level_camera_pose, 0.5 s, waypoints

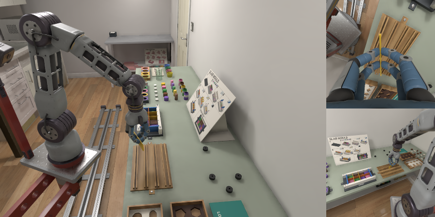R -117 566 715, -1 100 0, 88 1 48, 0, tips 18 -7 146, 18 7 146, -18 7 146, -18 -8 146. Base. Camera 708, -1 50 86, 100 1 0
R471642429499600500588501548000t500500500i500500500m500500500r500500500 B500500500

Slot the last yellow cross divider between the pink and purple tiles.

R474641465499600500544501590000t500516492i500477487m500478487r500523487
